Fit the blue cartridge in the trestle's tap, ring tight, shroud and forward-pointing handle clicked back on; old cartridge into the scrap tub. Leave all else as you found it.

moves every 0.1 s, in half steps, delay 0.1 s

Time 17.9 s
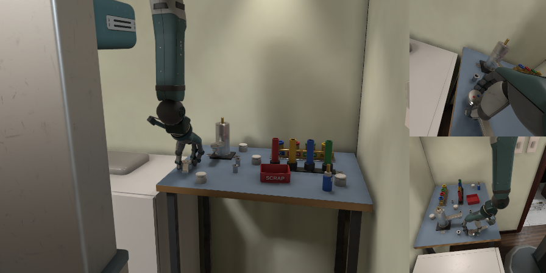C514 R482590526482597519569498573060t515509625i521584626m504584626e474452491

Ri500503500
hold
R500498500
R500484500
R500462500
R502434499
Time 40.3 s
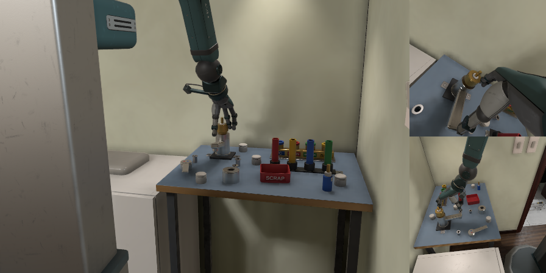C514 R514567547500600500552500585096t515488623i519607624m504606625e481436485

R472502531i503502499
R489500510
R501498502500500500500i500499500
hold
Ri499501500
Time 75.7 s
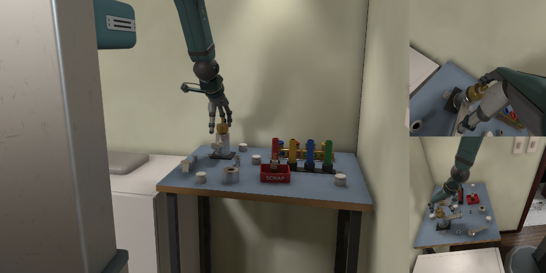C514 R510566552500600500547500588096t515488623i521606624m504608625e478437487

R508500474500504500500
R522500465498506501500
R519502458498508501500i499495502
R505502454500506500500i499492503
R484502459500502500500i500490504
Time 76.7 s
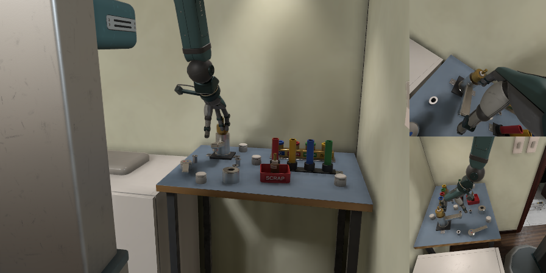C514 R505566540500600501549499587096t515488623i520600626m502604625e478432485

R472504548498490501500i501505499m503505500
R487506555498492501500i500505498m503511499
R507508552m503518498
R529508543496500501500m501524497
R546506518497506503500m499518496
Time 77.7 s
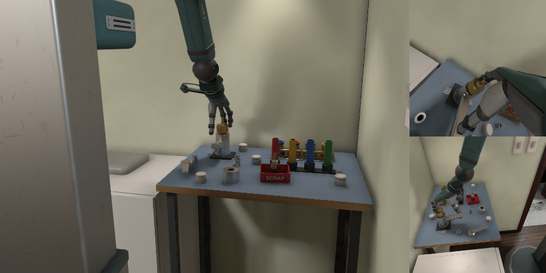C514 R512566547500600500551500586096t515488623i522612621m505609624e481435485

R485502456i499491503
R466502469498498501500i500490503m500499500
R456502488498494501500i501492503
R449502505500490500500
R451500523499488498500i503500500
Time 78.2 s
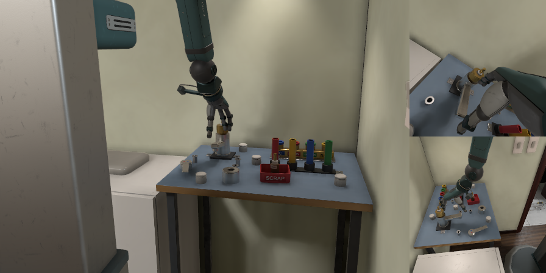C514 R507567539500600500551500586096t515488623i518601625m504607625e479432485

R459500535500488500500i503502499
R472502548498490501500i502504499m503505500
R487504555498492501500i501505499m503512499
R507506552498496501500m503519498
R529506541498502501500m500523497
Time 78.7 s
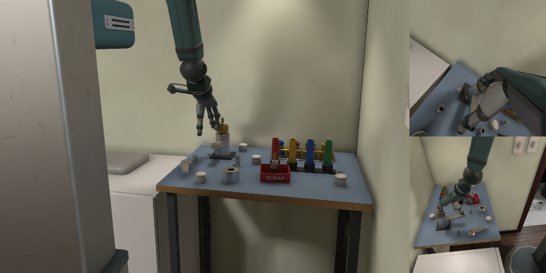C514 R500566547501600501544499590096t515488623i522606624m506594627e475434488

R546504516499506503500m499517496
R549498496500508500500m498508498
R532498500500506500500m498497501
R516500509500502500500m498492502
R507502508
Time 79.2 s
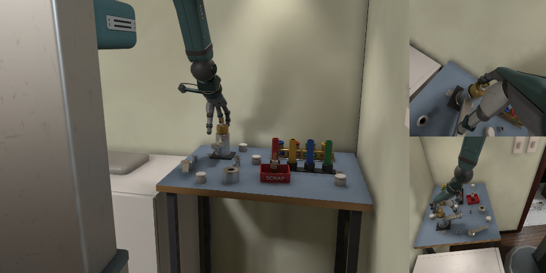C514 R509566551500600500548500588096t515488623i522607624m505613624e478437487

Ri499499500
Rm500498500
hold
Ri500501500
hold
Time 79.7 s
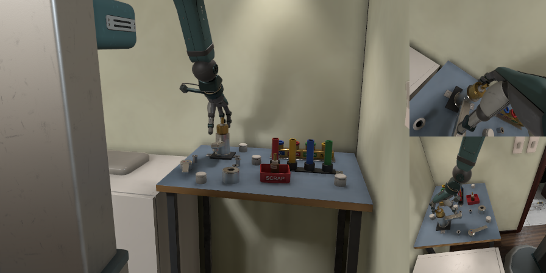C514 R510567552500600500548500588096t515488623i521605624m504606625e478437487

hold
hold
hold
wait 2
R496500493
R495500487
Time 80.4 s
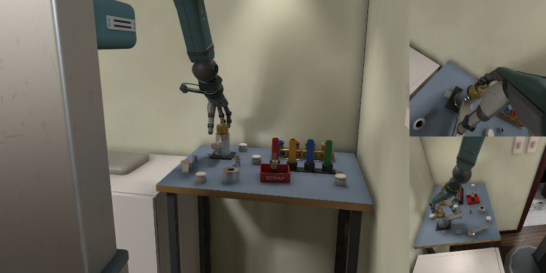C514 R510567552500600500548500588096t515488623i521606624m504606625e478437487

R509500478500504500500
R523502467500506500500
R520502459498506501500i499496501
R508502455498506501500i499493503
R488502460i500491503
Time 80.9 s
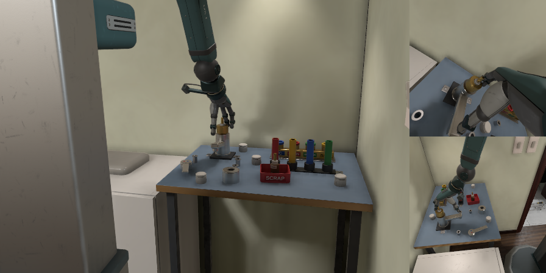C514 R513566545500600500551500586096t515488623i521611622m504606625e481434484

R473502469500500500500i501491503
R460502482498494501500i502493503
R456502494498492501500
R463502496
R483502493
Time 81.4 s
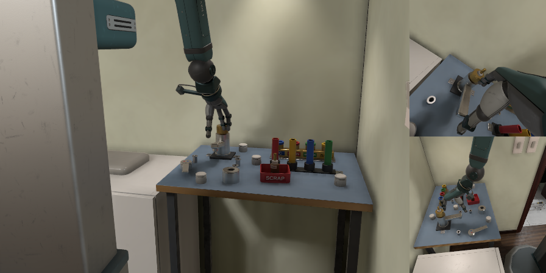C514 R506566539500600501550499586096t515488623i519602625m504606625e479431485

R522500497500504500500i501503499
R554500509500508500500i500504499
R553500533
R531500553500500500500i500503499
R497500560500494500500
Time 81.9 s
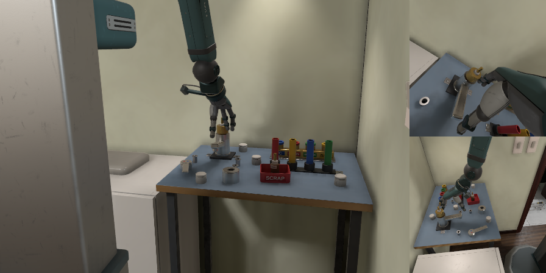C514 R514567542500600500553500585096t515488623i521604625m504606625e482435484

R471500556500490500500i501502499
R470500536500490500500i502501500
R486500513
hold
hold
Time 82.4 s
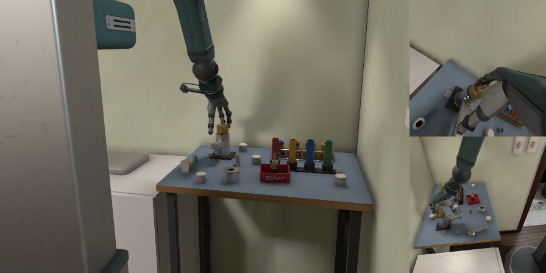C514 R510567552500600500548500588096t515488623i522605624m504606625e478437487

R498500501500500500500
hold
hold
hold
hold
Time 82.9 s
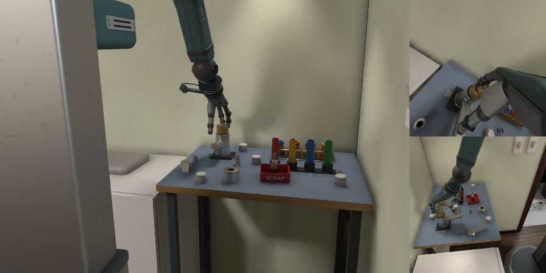C514 R510567552500600500548500588096t515488623i522606624m504606625e478437487

R501500504499496496500t500515501i499489501m500489500
R504500507497490492500t500517501i499488501m500487500
R506500511496484489500t500515501i500487500m500488500
R507500515495478485500t500505500i500503500m500488500
R506500519494474481500t500503500i500499500m500499500
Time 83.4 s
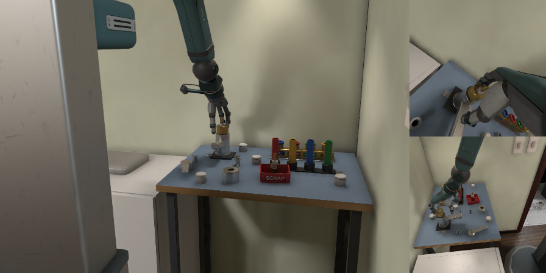C514 R511567554506600498540499592073t515505624i521592625m504593625e478439487

R506502519494472481500t500508500i500495500m500499500
R505502515495472479500t500512500i500489500m500499500
R504502511497472478500t500501500i500496500m500495500
R500502506499474477500i500496500m500495500
R496502501500474477500
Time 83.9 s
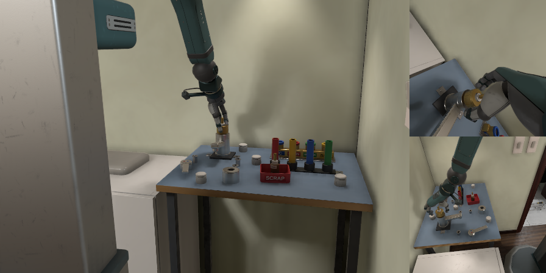C514 R513567558526597497515499599060t515512624i521587626m504587625e477441488

R495504498500474477500
R495504498500476475500
R497504497500476475500
R497504497502476474500
R497504497502478474500
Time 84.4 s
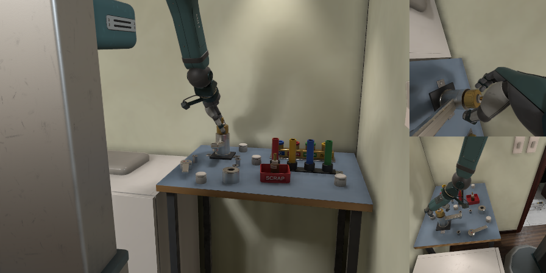C514 R513567558547588506491498600062t515509624i521585626m504585625e476442489

R497504497500480477500
R497502499500484481500
R497500499500490487500
hold
hold
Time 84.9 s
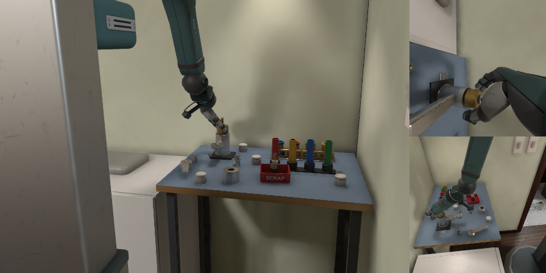C514 R513568557560579514477500597062t515509624i521585626m504585625e475444489

R500500500500500500500
hold
Rt500505500i500495500m500495500
hold
Rm500495500
Rt500504500i500495500m500495500
Rt500504500i500495500m500495500
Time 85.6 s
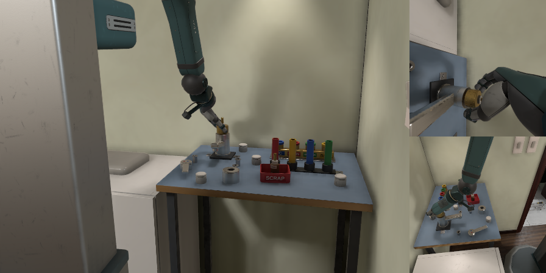C514 R513568557560579514477500597052t515513624i521580626m504580625e475444489

Rt500504500i500495500m500495500
Rt500504500i500495500m500495500
Rt500504500i500494500m500495500
Rt500504500i500494500m500495500
Rt500504500i500499500m500498500
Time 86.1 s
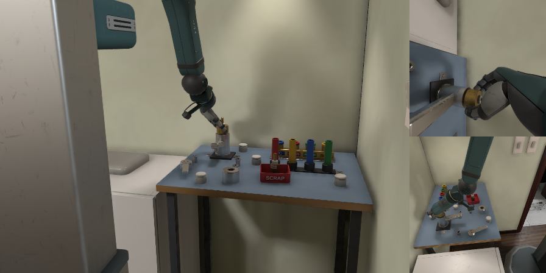C514 R513568557560579514477500597039t515519624i521573626m504573625e475444489

Rt500504500m500501500
Rt500505499i500494499m500498499
Rt501515497i500486497m500493498
Rt502524493i499480494m500489497
Rt502527492i499479494m500489497
R500500500499502504500t502528492i499479494
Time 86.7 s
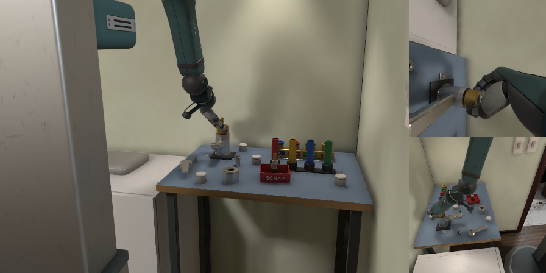C514 R513568558560579514477500597033t515522624i521571625m504570625e475444489

R502500499497506510500m501490497
R503498501497512516500t503528491
R503498501497518522500
R504498501496522527500
R505496502496524527500
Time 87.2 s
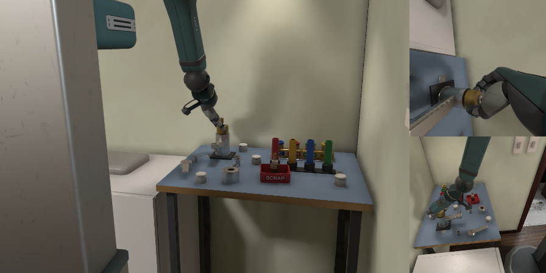C514 R513568558550586507487500599033t513522624i521570625m504570625e476442489

R505496502498526526500
R506496500500526525500
R506496500501526523500t507528491
R506496500501528523500
R506496500504528524500
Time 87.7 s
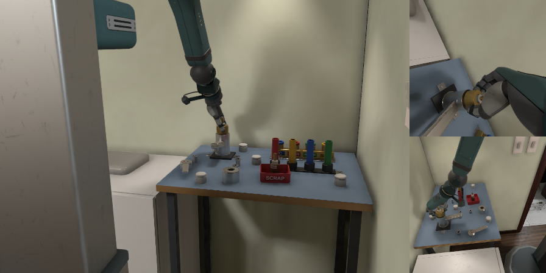C514 R513568558529596497511500599032t512522624i521569625m504569625e477442488

R506496500505530521500
R506498498505530521500t509529491
R506498498505530521500
R506498498506530519500t512529491
R506498498508530518500
